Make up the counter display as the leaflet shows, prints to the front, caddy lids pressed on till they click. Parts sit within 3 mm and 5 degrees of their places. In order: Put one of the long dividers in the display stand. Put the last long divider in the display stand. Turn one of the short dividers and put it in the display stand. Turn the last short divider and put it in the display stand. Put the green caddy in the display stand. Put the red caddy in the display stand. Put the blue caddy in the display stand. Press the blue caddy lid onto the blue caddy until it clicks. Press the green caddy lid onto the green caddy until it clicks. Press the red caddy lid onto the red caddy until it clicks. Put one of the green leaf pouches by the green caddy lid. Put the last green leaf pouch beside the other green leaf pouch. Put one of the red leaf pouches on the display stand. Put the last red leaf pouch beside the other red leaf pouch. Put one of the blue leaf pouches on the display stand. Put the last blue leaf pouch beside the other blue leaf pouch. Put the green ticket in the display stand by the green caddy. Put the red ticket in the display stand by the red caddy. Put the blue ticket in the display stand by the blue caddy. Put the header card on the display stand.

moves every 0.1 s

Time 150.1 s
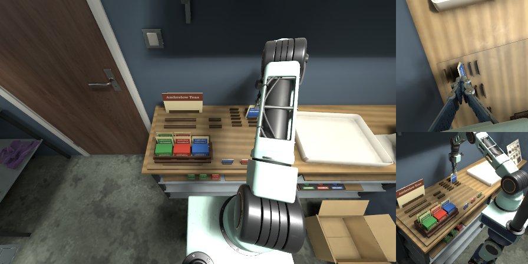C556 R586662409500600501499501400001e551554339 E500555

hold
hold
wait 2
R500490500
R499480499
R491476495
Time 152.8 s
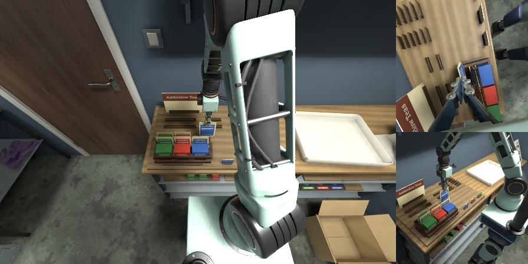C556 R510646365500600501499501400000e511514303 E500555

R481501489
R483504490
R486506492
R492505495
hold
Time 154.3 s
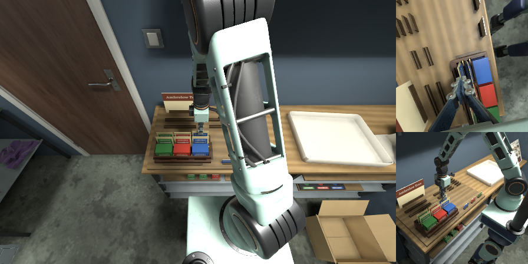C556 R502658360500600500499500400000e506518308 E500555

R500506499
R500504500
R500502500
hold
hold
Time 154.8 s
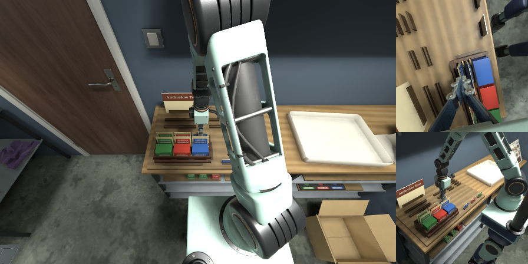C556 R502660360500600501499501400000e506519309 E500555

R500500500500500500510
R500500500500500500508
hold
hold
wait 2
R500489500
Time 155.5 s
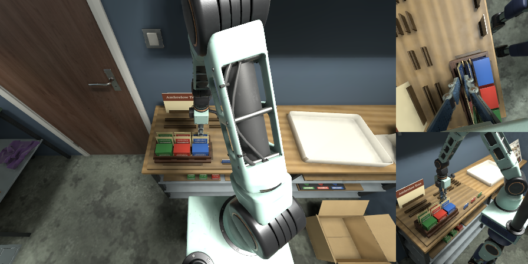C556 R502660360500600501499501400014e506519309 E500555

R503478499500499500505
R513476495500493500500
R525482491500487500511
R535492488500482500500
R540502486499478500509
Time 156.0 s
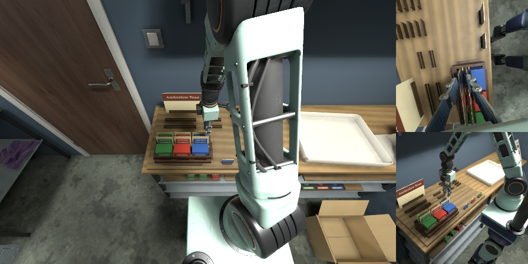C556 R511651356500600501517501401026e514512302 E500555

R545509484499476500500
R549512483500474500510
R550513482500474500500
R550513482500474499510
R550513482500473499500
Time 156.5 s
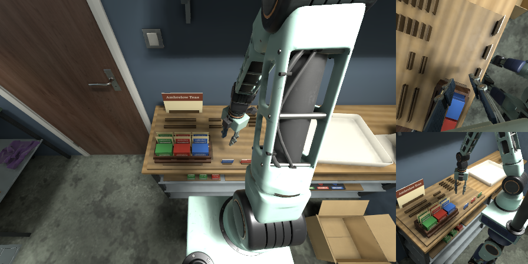C556 R538657347500600501561501421047e531511303 E500555

R550512482500473500511
R550512482499474500500
R550513482499474499510
R548513483500474499500
R546512483500475500506
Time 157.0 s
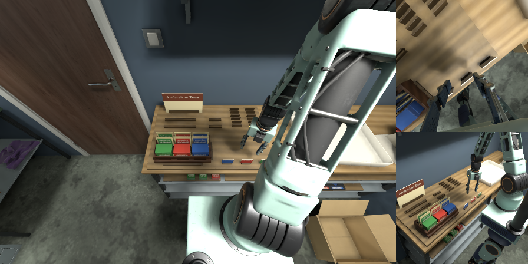C556 R565664337500600500592500460065e552514304 E500555

R541511485500478500500
R534510488500482499504
R527509491500486499500
R522509492500489499500
R519510493500490499500
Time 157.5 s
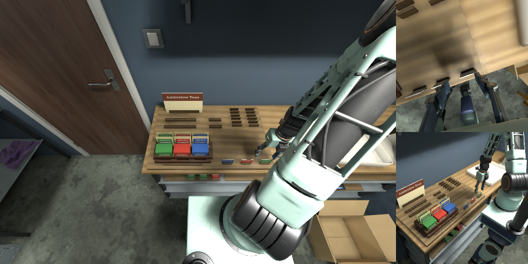C556 R583670330500600500600500492074e567518301 E500555

R515511494500492500500
R508507497500496500500
R503503499500499500503
hold
hold
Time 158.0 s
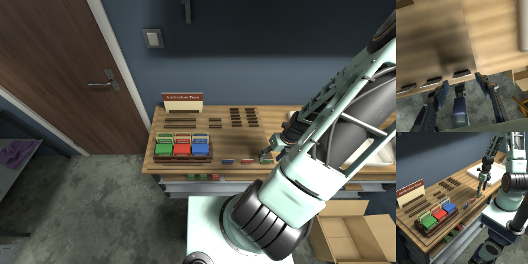C556 R587673329500600500600500499077e572521301 E500555

hold
hold
R500506500500500499492
R500512501500500499473
R500510501
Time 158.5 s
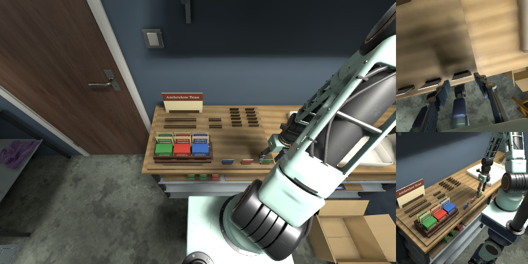C556 R587676329501600500600499499064e572523304 E500555

hold
hold
hold
hold
R500489500
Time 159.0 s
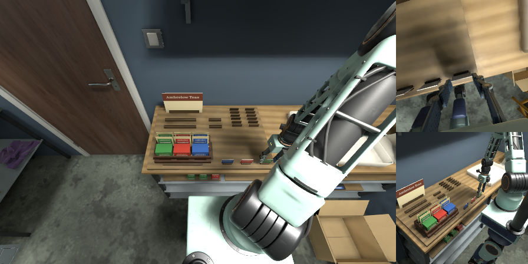C556 R587676329501600500600499499059e572523304 E500555

R498477500
R490469499
R481468499
R471473500
R462481499
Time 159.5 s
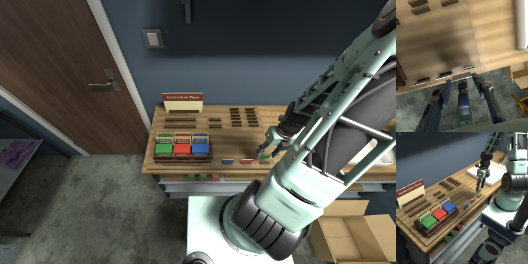C556 R577660329501600501600499499059e561512295 E500555

R455488499
R451493499
R448497499
R447501499
R447503499
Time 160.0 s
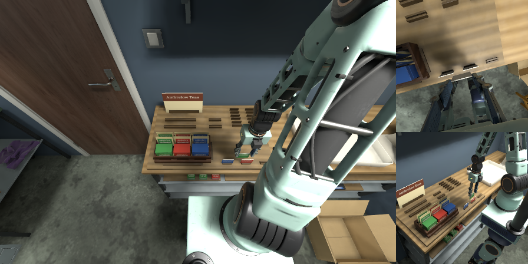C556 R549658329501600500600499499059e545508294 E500555

R445504499
R445505500
R446505499
R445505499
R446505499
